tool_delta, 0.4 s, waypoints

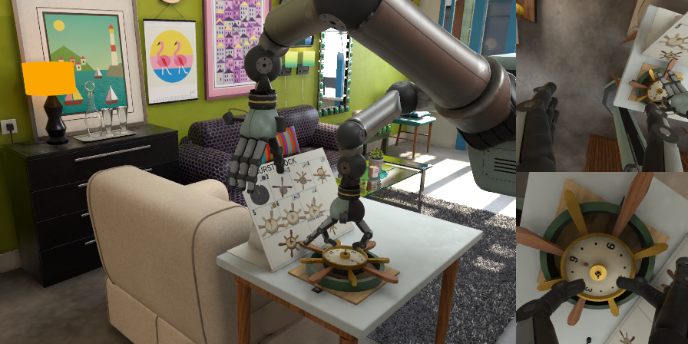R 240 560 1135, -3 100 -2, -97 -3 24, 41, tips 0 -32 129, 23 101 130, 0 27 131, -23 97 134. L 10 290 933, 0 100 0, 56 0 83, 126, tips 0 76 145, 23 -74 147, 0 -74 147, -23 -74 147. Base. Camera 640, 0 29 96, 100 -1 0

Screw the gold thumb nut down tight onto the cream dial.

R500501498500500500499t500501500i500501499m500501500r500506495 L500500500 B500500500
